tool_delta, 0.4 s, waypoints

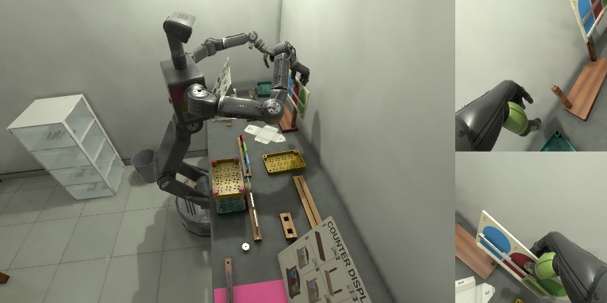R 311 591 1077, 0 100 -1, 96 0 28, 0, tips 15 39 124, 21 54 125, 4 52 126, -13 50 121, -28 50 109. L 245 673 1514, 19 98 -10, -90 21 38, 22, tips 15 -21 125, 15 -73 125, 6 -44 74, -10 -40 66, -21 -39 60. Base. Camera 925, -6 69 72, 100 8 0

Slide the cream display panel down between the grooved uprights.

R633538478500500512500t499512495i500492497m500497499r501499500l500500500 L499479511506502521499t500501500i500500500m500500500r500500499l500500499 B500500500
